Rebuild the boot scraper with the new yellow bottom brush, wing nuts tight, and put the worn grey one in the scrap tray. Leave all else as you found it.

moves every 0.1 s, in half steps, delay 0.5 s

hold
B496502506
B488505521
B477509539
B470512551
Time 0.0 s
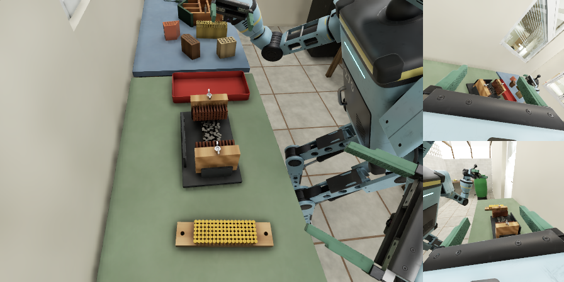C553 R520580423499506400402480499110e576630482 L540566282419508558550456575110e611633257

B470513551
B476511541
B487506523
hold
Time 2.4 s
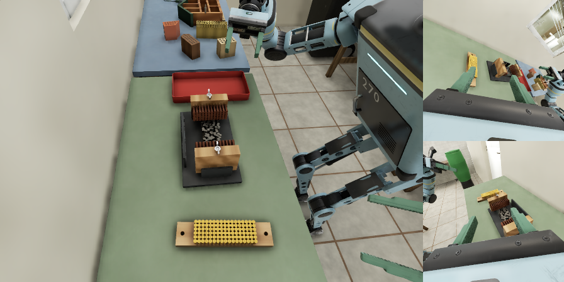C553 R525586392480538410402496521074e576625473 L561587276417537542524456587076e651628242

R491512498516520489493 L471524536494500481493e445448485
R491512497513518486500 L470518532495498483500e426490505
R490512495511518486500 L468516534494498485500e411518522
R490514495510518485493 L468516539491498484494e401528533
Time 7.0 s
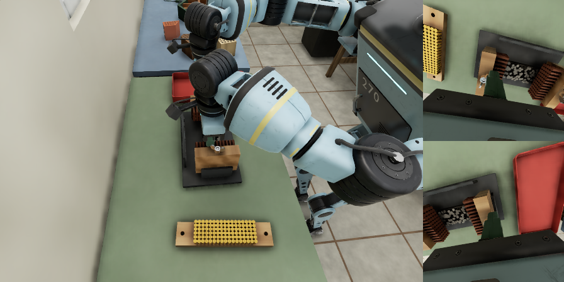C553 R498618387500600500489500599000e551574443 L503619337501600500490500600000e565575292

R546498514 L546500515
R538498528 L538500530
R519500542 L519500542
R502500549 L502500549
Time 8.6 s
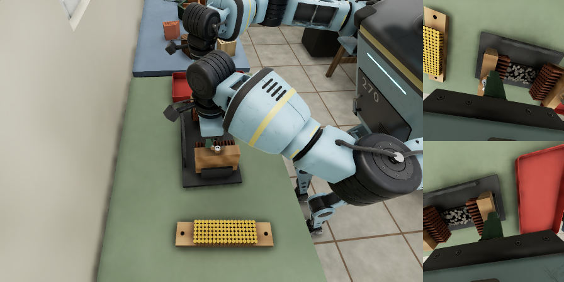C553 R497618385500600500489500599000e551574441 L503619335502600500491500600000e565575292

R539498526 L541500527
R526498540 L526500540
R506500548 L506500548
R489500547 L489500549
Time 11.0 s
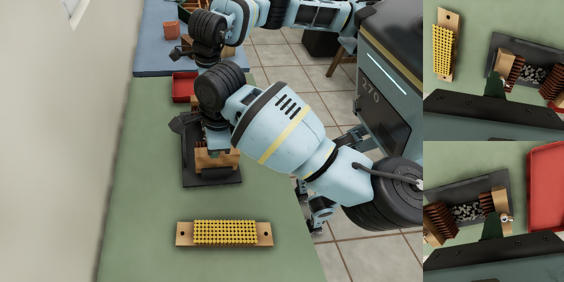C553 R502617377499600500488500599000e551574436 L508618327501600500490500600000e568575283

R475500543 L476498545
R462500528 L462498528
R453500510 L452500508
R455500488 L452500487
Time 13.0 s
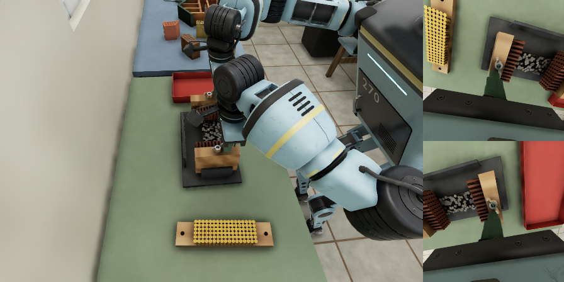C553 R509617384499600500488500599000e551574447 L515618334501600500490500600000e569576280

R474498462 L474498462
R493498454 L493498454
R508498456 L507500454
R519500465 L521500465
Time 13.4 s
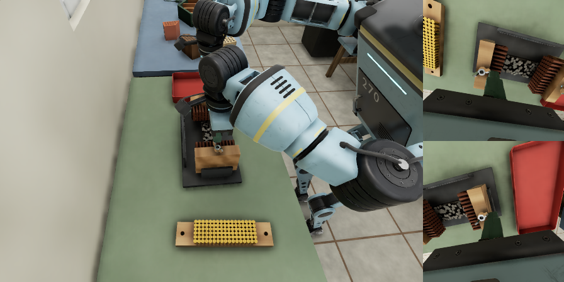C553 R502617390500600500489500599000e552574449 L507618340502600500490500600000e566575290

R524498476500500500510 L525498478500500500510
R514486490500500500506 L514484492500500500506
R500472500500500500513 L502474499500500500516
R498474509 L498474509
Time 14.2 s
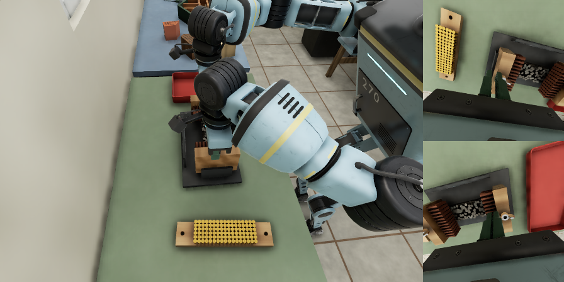C553 R501615377499600500488500599003e551573435 L507616327501600500490500600003e568575282

R510500518 L510502518
R505500511 L506500513
hold
L500500500
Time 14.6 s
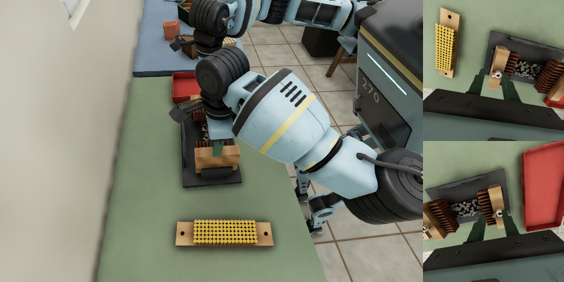C553 R502612380499600500489500599043e551571438 L507613330501600500491500600043e568573284

R500500500
hold
hold
hold
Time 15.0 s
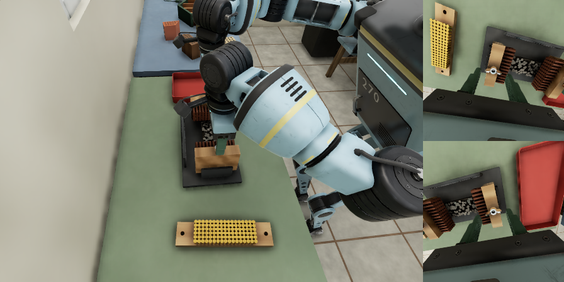C553 R503612383499600500488500599054e551571443 L509613334501600500491500600054e567573285

hold
R500510500498494501500 L500512500500498500500
R500520500498488501497 L502524499499496498497
R500528500 L500530500499496498500
R500530500 L500528500
R500520500 L500518500
hold
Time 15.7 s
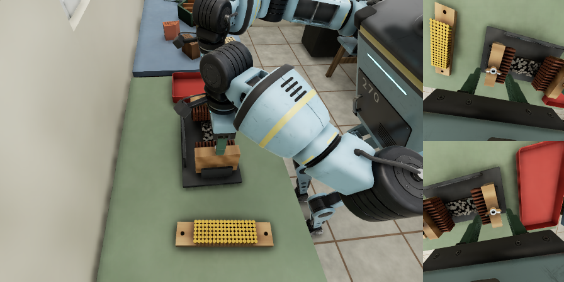C553 R503612383499600500488500599054e551571443 L509613334501600500490500600054e567573285

hold
R500500500500500500483 L500500500500500500483
hold
hold
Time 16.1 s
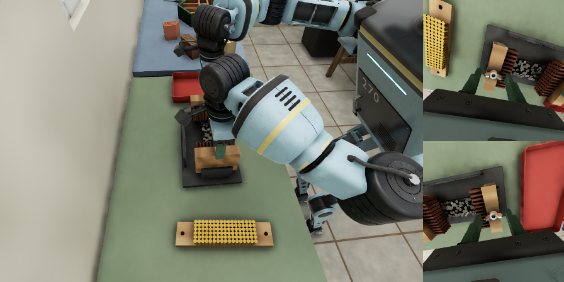C553 R503618383499600499483500599051e551574444 L509619334502600500488500599051e567576285

hold
hold
R500496500500500500494 L500496500500500500494
R500494500 L500494500
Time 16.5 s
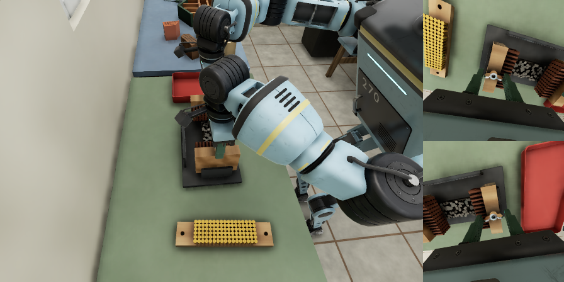C553 R503618383499600499483501599041e551575444 L509619334501600500488500599039e567576285

R500494500 L500494500
hold
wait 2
R500488500 L500488500
R502478501 L504476501
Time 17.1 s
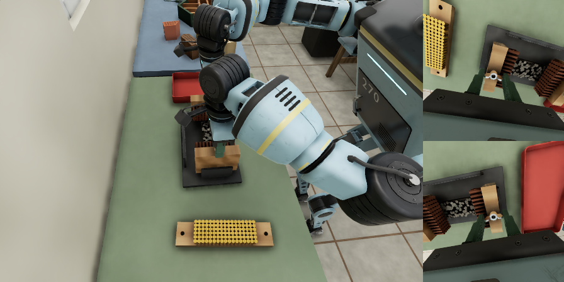C553 R503617383499600499483500599039e551574444 L509618333502600500488500599039e567576285

R512474505 L514474498
R526478511 L529480493
R554486521 L555488488e519484451
R578496531500502500500 L579496485500502500500e530480431
R585512533500504500500 L591514483e531498430
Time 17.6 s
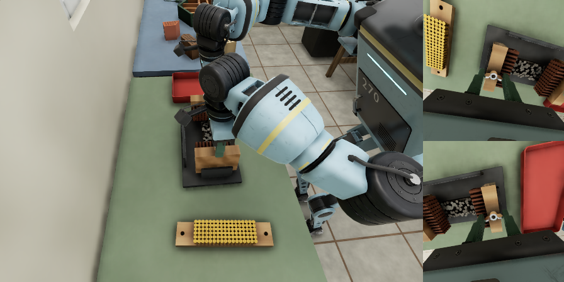C553 R503615383499600499483501599039e551573444 L509616333502600500488500599039e567575285

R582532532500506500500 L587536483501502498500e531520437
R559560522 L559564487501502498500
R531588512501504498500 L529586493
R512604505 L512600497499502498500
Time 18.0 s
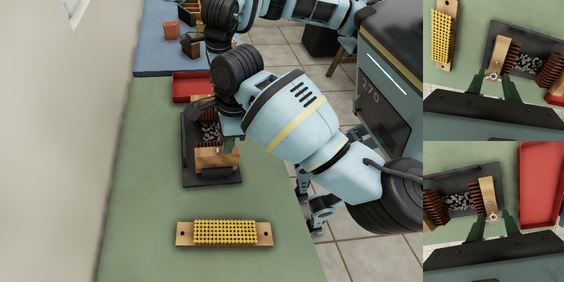C553 R512612387499600499483500599039e553572454 L518613332501600500488500599039e571571275

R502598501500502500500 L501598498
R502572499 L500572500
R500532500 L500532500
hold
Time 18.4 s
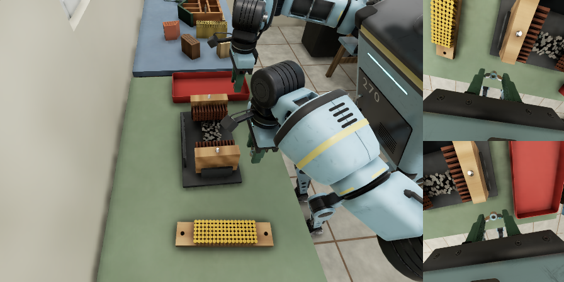C553 R526618392498600499486501599039e556576464 L533620329501600500490500599039e576575266

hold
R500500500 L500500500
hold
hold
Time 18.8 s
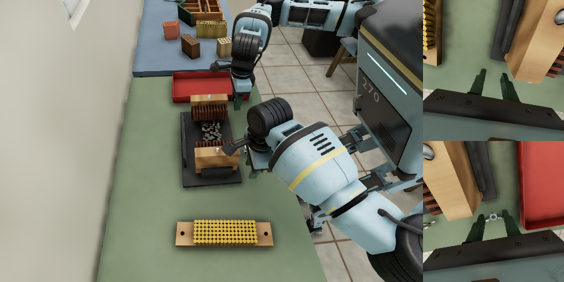C553 R528638393499600500488500599039e557587465 L534639328502600500491500600033e577585264

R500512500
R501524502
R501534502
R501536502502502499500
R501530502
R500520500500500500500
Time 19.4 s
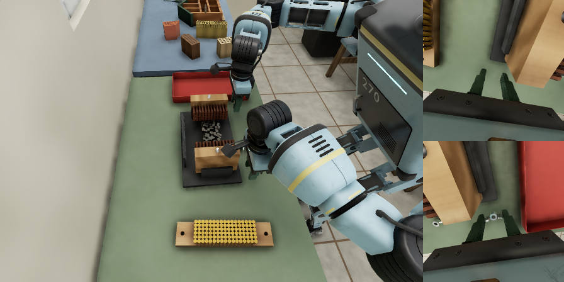C553 R527639393499600499488500599039e557587465 L534640329501600500491500600033e577586264

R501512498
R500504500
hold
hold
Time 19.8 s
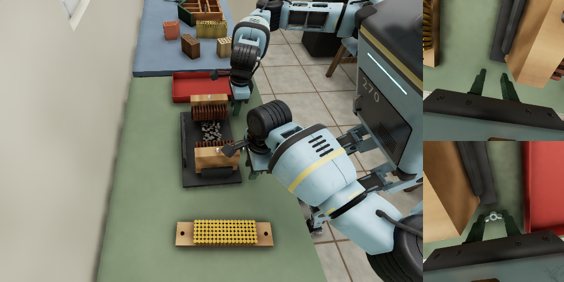C553 R528645393499600500488500599039e557590465 L534640329501600500491500600033e577586264

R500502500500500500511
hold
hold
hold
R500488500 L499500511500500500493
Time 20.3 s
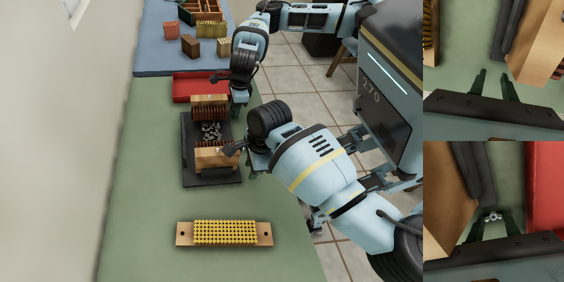C553 R528648393499600500488500599039e557592465 L534640329501600500491500600033e577586264

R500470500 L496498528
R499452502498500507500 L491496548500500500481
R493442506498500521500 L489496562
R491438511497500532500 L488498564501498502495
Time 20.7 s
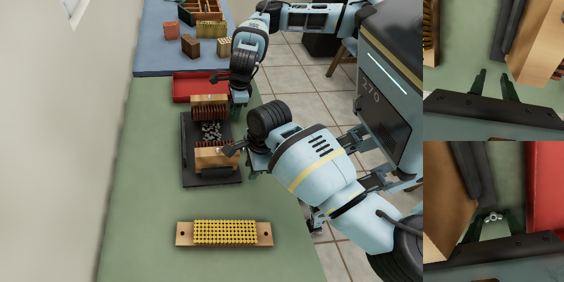C553 R528648393499600500488500599050e557592465 L534640329501600500491500600033e577586264

R489436512496500535500 L485500561499494504500
R486438510496500537500 L480504558498492509494
R484442509498500536500 L475508557499488511500
R479448506498500534500e510474520 L476512547499488511500
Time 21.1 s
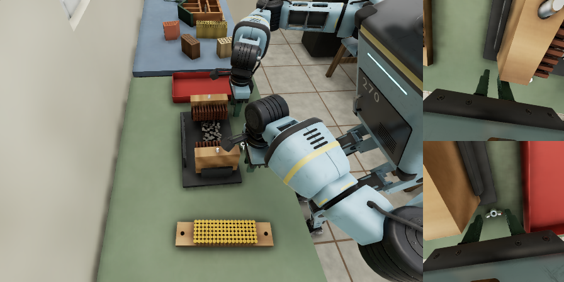C553 R527642393497600499488500599050e557589466 L533639334502600500491500600013e574586269

R468452505496502537500 L483518534498490509500
R459464502496502537500 L491524519
R449472498496500537500 L496530507
R440480495496500537503 L502524501
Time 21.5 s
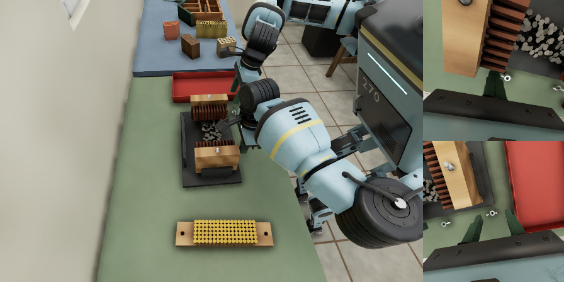C553 R525629396471596496488500599050e560583473 L530640348498600500487500599000e569586281

R433488493496500537500 L511512501
R435492492497500532500 L518502503
R446496493498500528500e496510493 L521500502
R463498494498500521500e497506497 L515492502
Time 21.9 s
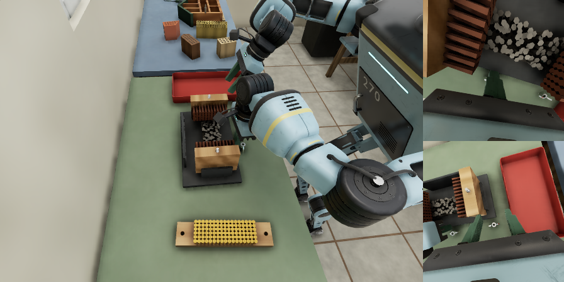C553 R519619397447585494489500599050e561579476 L526643356493600498480500598000e567587288

R482498497 L502474501
L500466500499500498514
L506474500501504496500
L516488504502508493530
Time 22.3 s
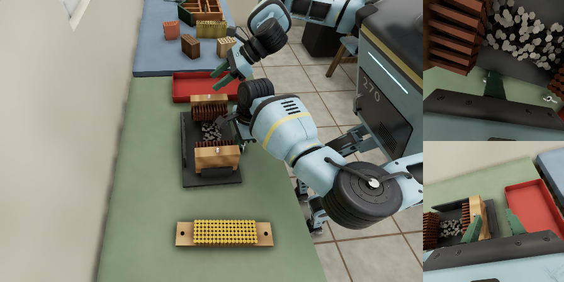C553 R505615395427568492489500599053e561582475 L528646356493600499480500598000e567589288

L523498501502510493500
R500500500 L528502502502510491526
L528504502500510492500
L520502503500508494500
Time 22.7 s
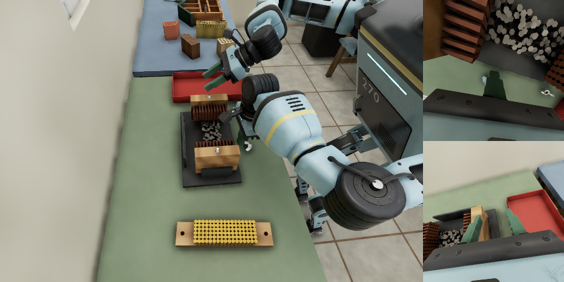C553 R500615394421561491489500599053e561582475 L530642356493600498480500598004e567587287

L511502501
hold
hold
hold
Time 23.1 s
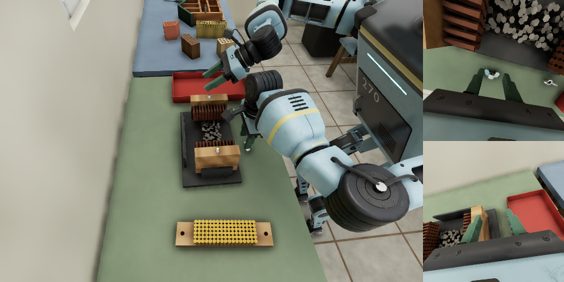C553 R500615394421561491489500599053e561582475 L535641357498600500487500599048e567587286

hold
hold
hold
L496502499500500487500
